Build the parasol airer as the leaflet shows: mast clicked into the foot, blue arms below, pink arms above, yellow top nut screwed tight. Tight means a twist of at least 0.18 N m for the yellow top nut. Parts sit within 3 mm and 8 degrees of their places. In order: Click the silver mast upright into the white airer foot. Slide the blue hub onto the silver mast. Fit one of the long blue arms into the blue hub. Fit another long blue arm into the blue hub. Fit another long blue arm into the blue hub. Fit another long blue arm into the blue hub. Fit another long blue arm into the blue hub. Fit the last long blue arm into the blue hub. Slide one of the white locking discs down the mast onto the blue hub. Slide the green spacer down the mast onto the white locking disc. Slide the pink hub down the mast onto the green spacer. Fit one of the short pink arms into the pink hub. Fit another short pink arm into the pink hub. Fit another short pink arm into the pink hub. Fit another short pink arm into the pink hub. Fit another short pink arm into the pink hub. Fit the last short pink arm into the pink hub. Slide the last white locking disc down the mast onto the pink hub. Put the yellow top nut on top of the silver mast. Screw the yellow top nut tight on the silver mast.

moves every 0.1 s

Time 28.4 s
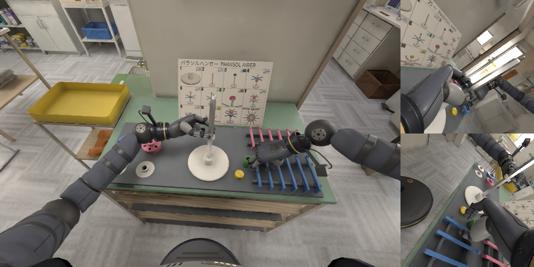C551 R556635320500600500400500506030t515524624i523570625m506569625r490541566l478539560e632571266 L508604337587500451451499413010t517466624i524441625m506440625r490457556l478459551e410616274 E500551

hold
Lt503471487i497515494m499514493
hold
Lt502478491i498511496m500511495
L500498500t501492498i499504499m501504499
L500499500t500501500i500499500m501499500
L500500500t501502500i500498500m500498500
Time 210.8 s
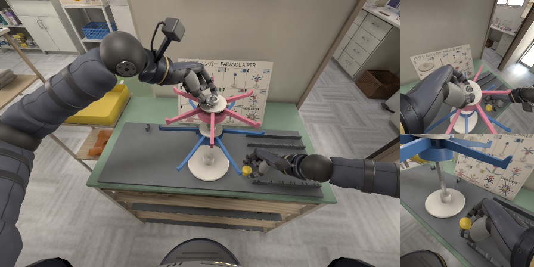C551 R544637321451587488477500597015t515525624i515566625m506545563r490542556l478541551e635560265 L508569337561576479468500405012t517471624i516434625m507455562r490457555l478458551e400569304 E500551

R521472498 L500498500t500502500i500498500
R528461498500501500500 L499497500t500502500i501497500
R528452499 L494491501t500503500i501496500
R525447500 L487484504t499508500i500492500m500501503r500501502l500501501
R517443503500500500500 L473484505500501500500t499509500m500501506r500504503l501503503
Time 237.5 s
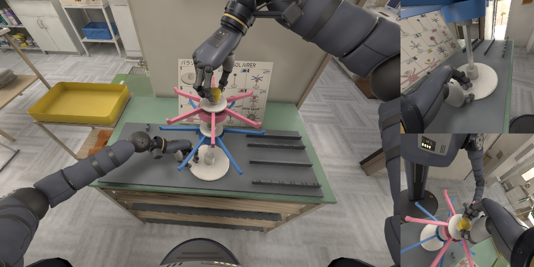C551 R509564337500600500416500445024t514525624i524564625m506564625r490540561l479540555e590538313 L492647334545585473426517435014t516471625i523441625m506441624r490459561l478460555e396604278 E500551

R501500501500554500500t504522494i498488497m500489496l500500498
R501500501500553501500t504525492i498487496m500488495r500501497l500500498
R501500501500551501500l500501498e524473476
R501500500500548501500r500501498l500501498
R501500500500546500500m499487495r500501498e504464482
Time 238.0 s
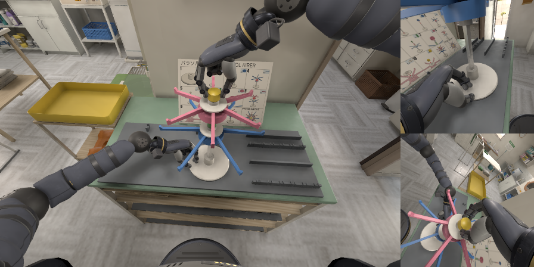C551 R509565337500600500404500529024t514525624i524564625m507564625r490541558l478541552e605526300 L492647333544585472426517435014t516471625i523441625m506441624r490459561l478460555e396604277 E500551

R500500500500546500500
R500500500500546500500
R500500500500547499500t506524493r500502499l500501500
R499500500500550499500e465463500
R499500499500554499500
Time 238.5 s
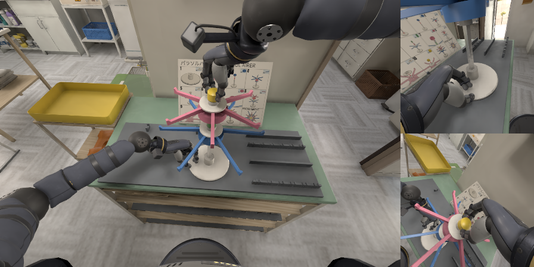C551 R509565337499600499460500592024t513525624i524564625m506564625r490542556l478542551e596509297 L492647333544585472426517435014t516471625i523441625m506441624r490459561l478460555e395604277 E500551

R499500499500556499500e447468504
R499500500500557499500
R498500500500557499500e441481505
R498500500499554499500
R498500500499546499500e454491500
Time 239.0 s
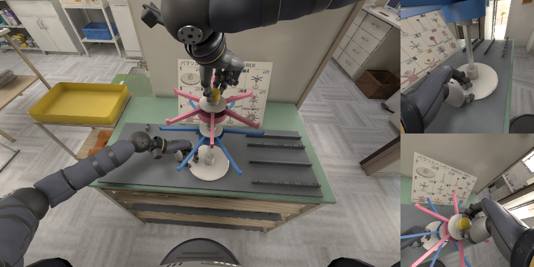C551 R509565337499600500566500575024t514525624i524564625m506564625r490543556l478542551e569497299 L492647334544585473426517435014t515471625i523441625m506441624r490459561l478460555e396604278 E500551

R498500500500534499500
R498500500500518500500
R498500500
Rt506524492
hold
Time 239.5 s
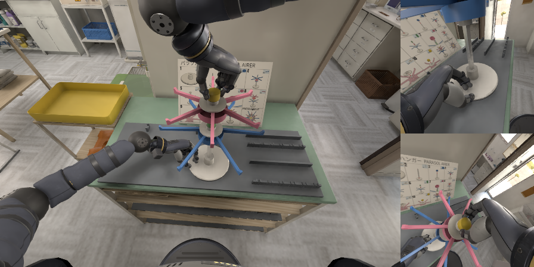C551 R509565337500600501586500550024t514525624i524564625m506564625r490543556l478542551e560496299 L492647334544585473426517435014t515471625i523441625m506441624r490459561l478460555e395604277 E500551

Rt504515497i498492498m499492497
Rt500502500i500498500m500498500
Rt499499500i500501500m500501500
Rt499498500i500502500m501502500
Rt500497499i500503499m500503499
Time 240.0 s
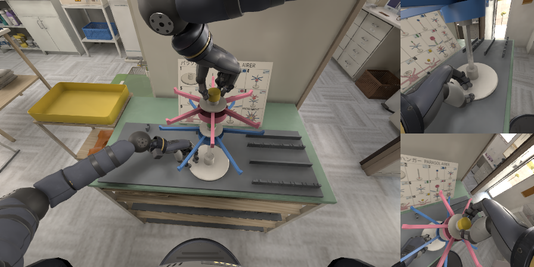C551 R509565337500600501586500550029t514523624i525568626m506567626r490543556l478542551e560496299 L492647334544585473426517435014t516471625i523441625m506441624r490459561l478460555e396604278 E500551

Rt500494500i500507500m500507500r500499501l500499501
Rt500495500i499508499m500509499r500499502l500500503
Rt501498501i499506500m500508500r500498506l500499504
Ri499502500m500503500r500499504l501498506
Rt501501500i500499500m500499500r500497504
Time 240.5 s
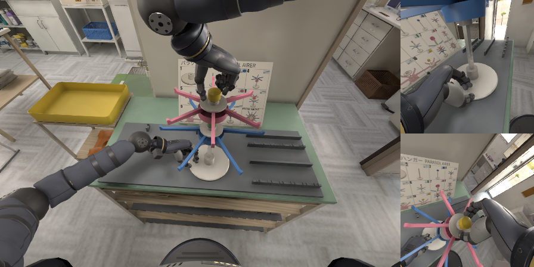C551 R509565337500600500586500551042t515519625i524576626m506576625r490541561l478540556e560496299 L492647334545585473426518435014t516470625i523441625m506441624r490459561l478460555e396604277 E500551

R501500501500494499500r500499505l500500502
R501500501500480499500l500500502
R501500501500465500500e528498495
R501500501500453501500l501499502
R501500500500447500500r500500501
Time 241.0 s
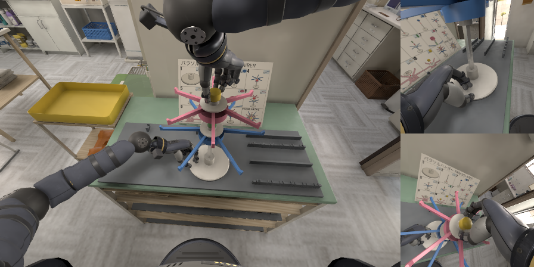C551 R509565337500600500544500590040t515519624i524574625m506575625r490540565l479539559e572496298 L493647334545585473426518435014t516470624i523441625m506441624r490459561l478460555e396604278 E500551

R502500500500444500500e555517495
R501500501500444500500
R501500501500445500500
R501501501500447500500e544534498
R501501501500450501500
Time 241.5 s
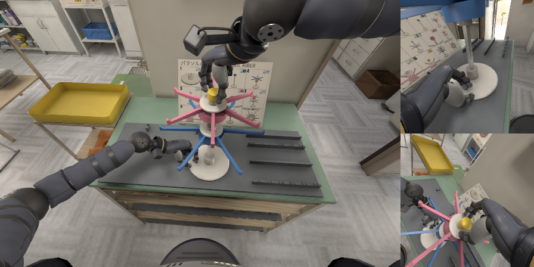C551 R509565337501600500447500585040t515519624i524574625m506575625r490540566l479539560e598510296 L492647334544585473426517435014t516470625i523441625m506441624r490459561l478460555e396604277 E500551

R500500502500453501500
R500501502499454501500e515546513
R501501502499454500500
R502502502499453500500
R500501501500451500500
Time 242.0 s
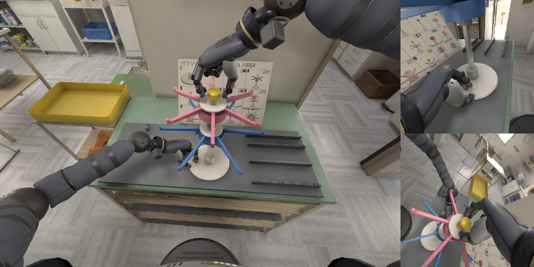C551 R509565337501600500401501513040t515519624i524574625m506575625r490540566l479539560e604530302 L492647334544585473426517435014t516470625i523441625m506441624r490459561l478460555e395604277 E500551

R500501501500448500500
R500500501500446500500
R500501501499446500500e460512523
R499501501499452500500
R499500501500463499500
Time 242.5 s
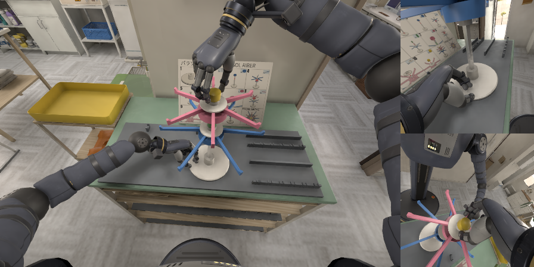C551 R509565337499600500430499428040t515519624i524574625m506575625r490540566l479539560e587539314 L492647334545585473426517435014t516470624i523441625m506441624r490459561l478460555e396604277 E500551

R500501500500479499500
hold
hold
hold
Rt500504500i500495500m500495500
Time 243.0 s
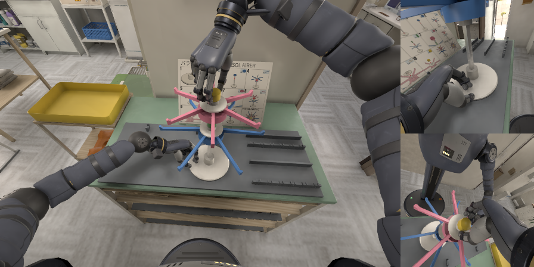C551 R509565337500600500439499421040t515519624i524574625m506574625r490540566l479539560e581540316 L492647334544585473426517435014t516470624i523441625m506441624r490459561l478460555e396604277 E500551

hold
Rt500504500i500495500
R501500501t500499500i500495500m500495500
Ri500495500
Ri500495500m500495500
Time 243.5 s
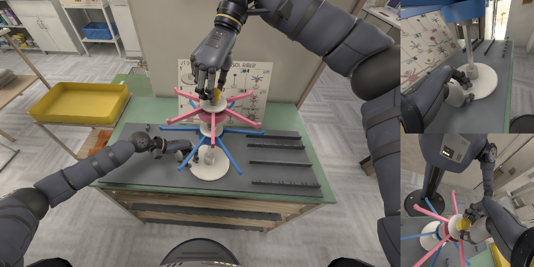C551 R509565337500600500439500421030t515521624i524566625m506566625r490540566l479539560e581539316 L492647334545585473426517435014t516470624i523441625m506441624r490459561l478460555e396604277 E500551

Ri500495500m500495500
Ri499500500m500495500
Rt500502500i500499500m500499500
Rt501513498i499494498m500496498r500500498l500500498
Rt502521495i499489497m500492496r500500497
Rt501518496i499491497l501500497
R501500501500503500500t501518496i498489497m499490496r500500497
R501500501500517500500t501518496r500500497l501500497e516496494
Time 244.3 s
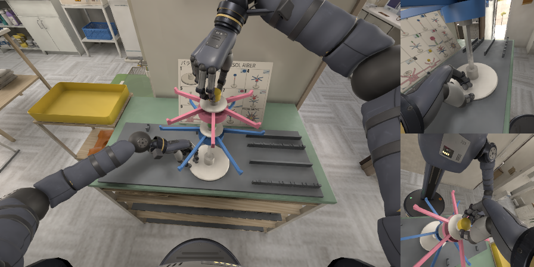C551 R509565337500600500438500422025t515523624i524564625m507564625r491540563l479539557e582539316 L492647334545585473426518435014t516470624i523441625m506441624r490459561l478460555e396604277 E500551

R501501501500532500500t501519495
R501501501501545500500t502521495i498489497m500489496r500500497l500500498
R501501502501553500500t502523493i498487496m500488495r500500497l500500498e542490477
R501501501500554501500t503525493m500487495l500500498
R501500501500552501500r499501498l500501498e529476475
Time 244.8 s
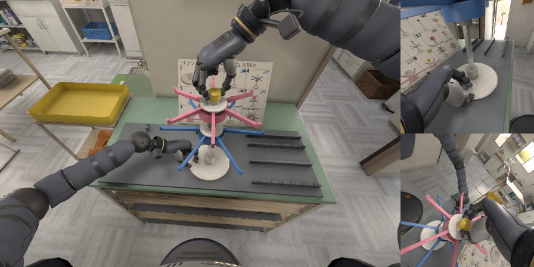C551 R509565337501600500400501492025t514524624i524563625m506564625r491540559l479539553e600535307 L492647334545585473426518435014t516470624i523441625m506441624r490459561l478460555e396604278 E500551

R501500501500550501500e519467476
R501500500500547501500
R501500500500546500500i498487495r500501499l500501499
R500500500500546500500
R500500499500546500500e482465494
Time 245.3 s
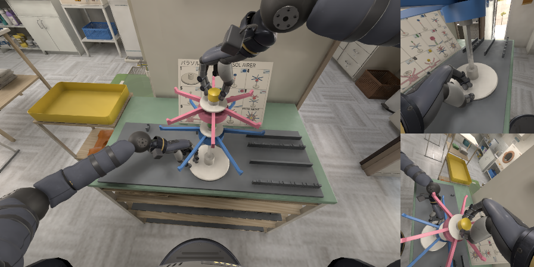C551 R509565337500600500431500572025t514524624i524563625m507564625r490541557l478541552e604518298 L492647334545585472426517435014t516470624i523441625m506441624r490459561l478460555e396604277 E500551

R500500499500549500500t504525492r500501499l500501499
R500500499500552500500
R499500499500555499500e451466504
R499500499500557499500t505524493i498486496m499486494r499502499
R499500499500557499500e441477504
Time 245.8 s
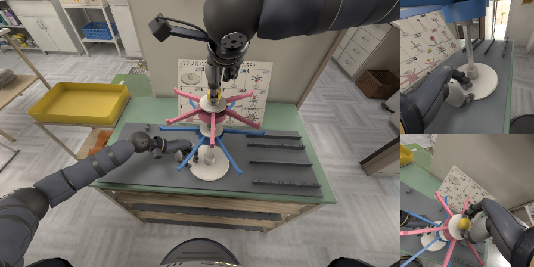C551 R509565337499600500521500598024t514525624i524564625m507564625r490542556l478542551e583501298 L492647334544585472426517435014t516470624i523441625m506441624r490459561l478460555e396604277 E500551

R498500499500556500500
R498501499500551499500e449488501
R498501500499542499500
R497500500499526500500 L501504500
R498500500
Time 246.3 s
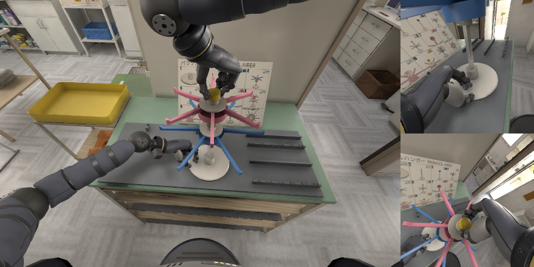C551 R509565337500600500585500552024t515525624i524564626m506564625r489543556l478542551e561497300 L492647334544585473426517435014t515470624i523441625m506441624r490459561l478460555e396604278 E500551

R499501500500502500500
hold
hold
Rt503521494i497488496m499488495
Rt501509498i499495498m500495498
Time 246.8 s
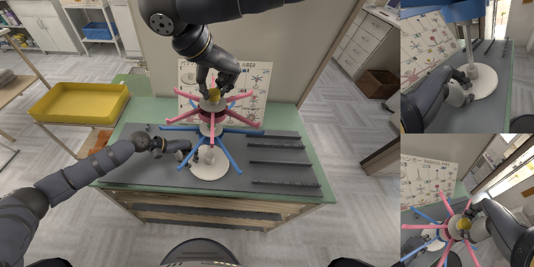C551 R509565337500600501586500551024t515525624i524564626m506564625r489543556l478542551e561497300 L492647334544585473426517435014t515470624i523441625m506441624r490459561l478460555e396604278 E500551

Rt500499500i500501500m500501500
Rt500498500i501501500m500502500
R498500500t500496500i500502500m500502500
Rt500496500i500503500m500503500
Rt500494500i499509499m500508499r500498504l501498502
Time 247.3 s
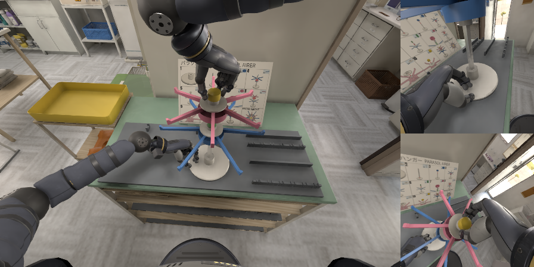C551 R509565337500600500586500551032t515521624i525568626m506569626r489543556l478542551e561497300 L492647334544585473426517435014t515470624i523441625m506441624r490459561l478460555e396604278 E500551

Rt500498500i499509499m500508499l500499503
Ri499506499m500505499r500498507l501498506
Ri500501500m500501500r500500504l500499504
R501501501500499500500i500498500m500499500r500500504
R501501501500488500500l500500502e508497497
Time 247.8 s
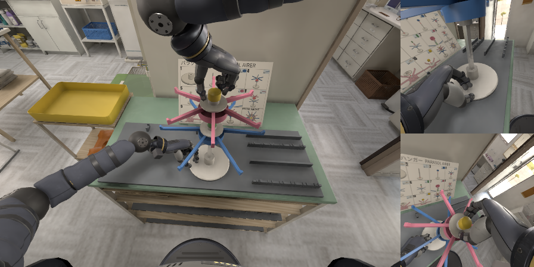C551 R509565337500600500586500551041t515519624i524575625m506576625r490541563l478540557e561497300 L493647334545585473426517435014t516470624i523441625m506441624r490459561l478460555e396604278 E500551

R501500501500473500500m500499500r500500502
R501499501500458500500r500500502
R501500500500449500500l501500501e547506495
R501501500500445500500r500499501l501500501
R501500501500444500500r500499501e556521495
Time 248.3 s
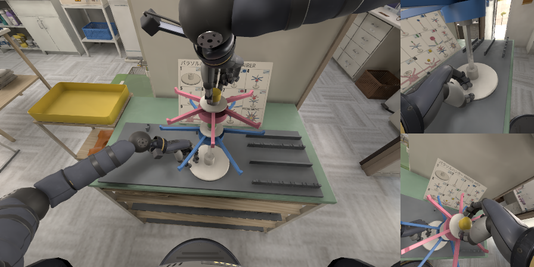C551 R509565337500600500535500594040t515519624i524574625m506575625r490541565l478540558e580499298 L492647334545585473426517435014t516470624i523441625m506441624r490459561l478460555e396604278 E500551

R501500501500444500500l500499501
R501500501500445500500
R501501501500449501500e539534498
R501501501499452501500
R500500501500454500500e519541509
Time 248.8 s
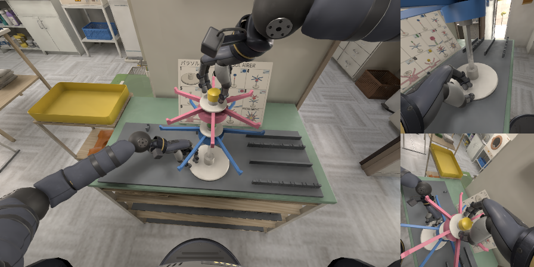C551 R509565337501600500433501574040t515519624i524574625m506575625r490540566l478539560e603516297 L492647334544585473426517435014t516470624i523441625m506441624r490459561l478460555e396604278 E500551

R500500502500454501500e510547515
R501502502499453501500
R501501502499452500500
R500501501499450500500
R500501501500447500500
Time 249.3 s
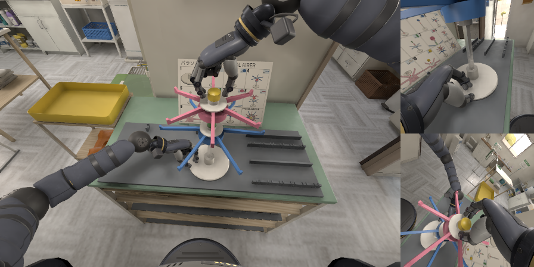C551 R509565337500600500400500495040t515519624i524574625m506575625r490540566l478539560e601535306 L492647334544585473426517435014t516470624i523441625m506441624r490459561l478460555e396604278 E500551

R500501501500445500500e460512525
R499501501500448500500
R499500501500456500500
R500501500500471499500e473499510
R501500501500488499500
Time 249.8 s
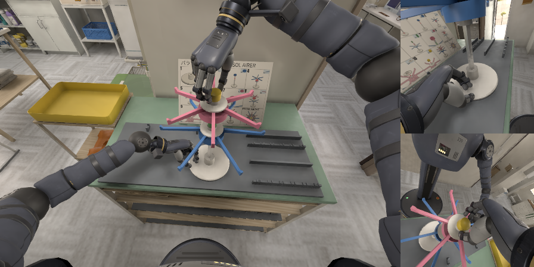C551 R509565337499600500437499422040t515519624i524574625m506575625r490540566l478539560e583540315 L493647334545585473426517435014t516470624i523441625m506441624r490459561l478460555e396604277 E500551

R501500501500497499500
hold
hold
Rt500504500i500496500m500496500
hold
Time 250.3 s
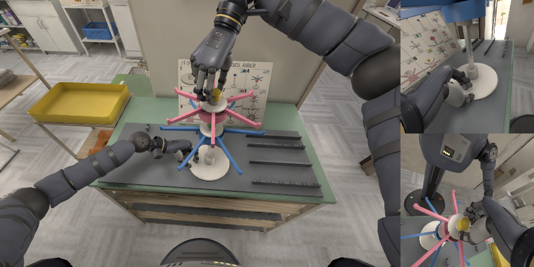C551 R509565337500600500439500421039t515520624i524574625m506574625r490540566l478539560e581539316 L493647334545585473426517435014t516470624i523441625m506441624r490459561l478460555e396604278 E500551

Rt500504500i500496500m500496500
Rt500504500i500496500m500496500
Rt500499500i500496500m500496500
Ri500496500m500496500
Ri500496500m500496500
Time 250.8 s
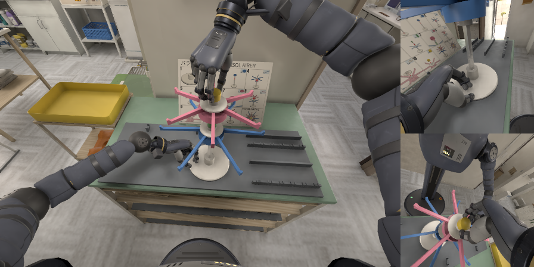C551 R509565337500600500439500421030t515521624i524567625m506567625r490540566l478539560e581539316 L492647334544585473426517435014t516470624i523441625m506441624r490459561l478460555e396604278 E500551

Ri500496500m500496500
Ri500501500m500496500
Ri500501500m500496500
Rt500502500i500499500m501500500
Rt501512498i499493499m500496498r500500498l501501499
Rt501516497i499492498m500494497r500500497l501501497
Rt501513497
R501500501500510500500t501514497i499492498r500500497l501500497
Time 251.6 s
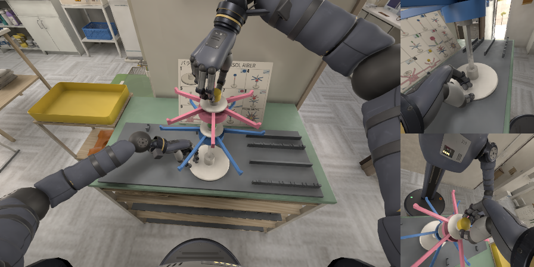C551 R509565337500600500439500421025t515524624i524565625m506563625r490540564l479540557e581539316 L493647334545585473426517435014t516470624i523441625m506441624r490459561l478460555e396604278 E500551

R501501501500525500500t501516496i499491497m499492497r500500497l501500498
R502501501500539500500l500500498e535496485
R502500501500549500500t502518496i498490497m499491497r500500497l500500498
R501500500500554501500t503520495i498489497m500490497l500500498
R501500500500553501500t504523494i498488497m500489496r500501497l500501498e535482475
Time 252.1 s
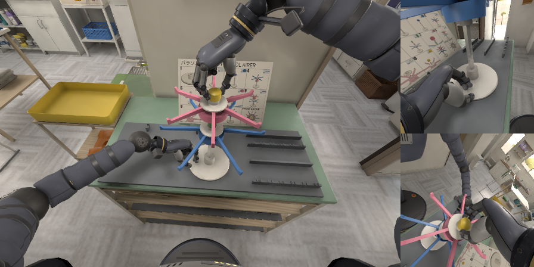C551 R509565337501600500402501482024t513524624i524564625m506563625r490540560l479540554e598536308 L493647334545585473426517435014t516470624i523441625m506441624r490459561l478460555e396604278 E500551

R501500500500551501500t505525492i498487496m500488495l500501498e525470475
R500500500500548500500r500501498l500501498
R500500499500546500500i498486496r500501498
R500500499500545500500l500501499e496466487
R500500499501545500500
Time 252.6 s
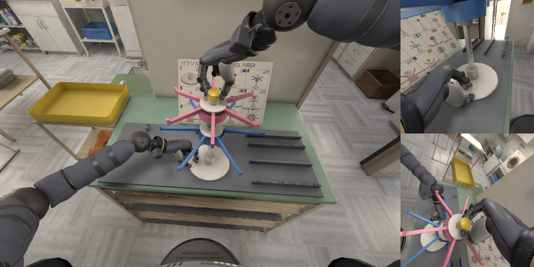C551 R509565337500600499425500566024t513525624i524564626m506563625r490541557l478541551e604520298 L492647334544585472426517435014t516470624i523441625m506441624r490459561l478460555e396604277 E500551

R499500498500547500500t506524493r500502499
R498500499500551500500
R498500499500554499500e454464504
R497500499500556499500
R497500500500557499500e442473506
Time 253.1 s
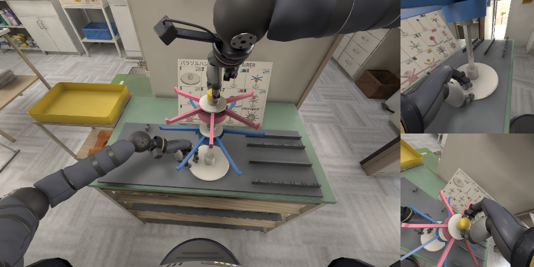C551 R509565337499600500511500599024t513525624i525564626m506563625r490543556l478542551e586503298 L492647334544585472426517435014t515470624i523441625m506441624r490459561l478460555e395604278 E500551

R498501500499557499500
R498501500499554499500t507525493i497486495e445486502
R497500500499546499500
R496500500500534499500e467496501
R497500501500517500500e482498501
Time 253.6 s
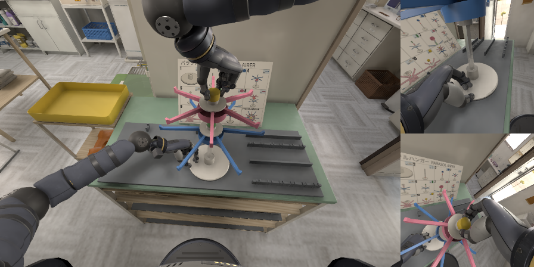C551 R509565337500600501584500554024t515525624i524565626m506563625r490543556l478542551e562497300 L492647334544585473426517435014t515470624i523441625m506441624r490459561l478460555e396604278 E500551

R498500501499505500500
hold
hold
Rt504520494i498486496m499489496
Rt502509498i499494498m500495498
Rt500499500i500501500m500501500
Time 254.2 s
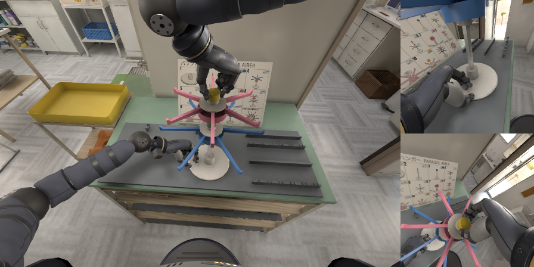C551 R509565337500600500586500550025t516525624i524566626m506564626r490543556l478542551e561497300 L492647334544585473426517435014t516470624i523441625m506441624r490459561l478460555e395604278 E500551

Rt500498500i500502500m501502500
Rt500497500i500502500m500502500
Rt500496500i500503500m500503500
R498501501t500494500i499507499m500509499r500498504l501498502
Rt500496500i499507499m500509499r500499504l501497503
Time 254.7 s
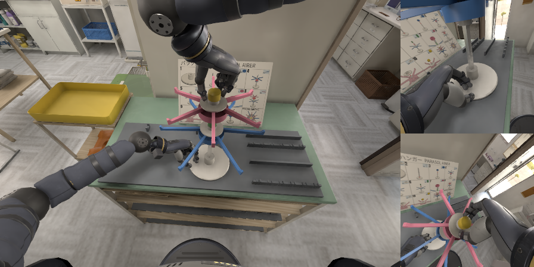C551 R509565337500600500586500551035t515521624i524571626m506570626r490543556l478541551e561497300 L493647334545585473426518435014t516470624i523441625m506441624r490459561l478460555e396604278 E500551

Rt500498500i500504499m500508499r500498507l500498505
Rm500502500l500499504
R501500500500499500500i500499500m500499500r500500504
R501500501500488500500t500501500m500497500r500500502l501500502
R500500501500473500500r500500502
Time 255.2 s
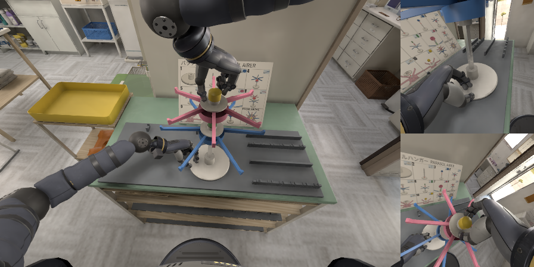C551 R509565337500600500579500561041t515519624i524575625m506575625r490541564l479539557e562497300 L493647334545585473426518435014t516470624i523441625m506441624r490459561l478460555e396604277 E500551

R501500501500458500500i500499500l500500502
R501500500500449500500r500500502l500500502e547505494
R501500500500445500500
R501500500500444500500e556521494
R501500501500444501500
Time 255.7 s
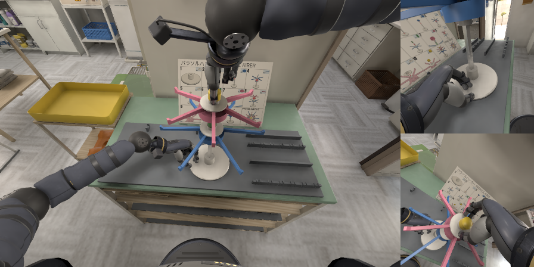C551 R509565337501600500494500600040t515519624i524574625m506574625r490541566l479539559e586502298 L493647334545585473426518435014t516469624i523441625m506441624r490459561l478460555e396604278 E500551

R501500501500445501500e549532495
R501501501500448500500
R500501501500452501500
R500501502500454501500
R500500502499454501500e510544514
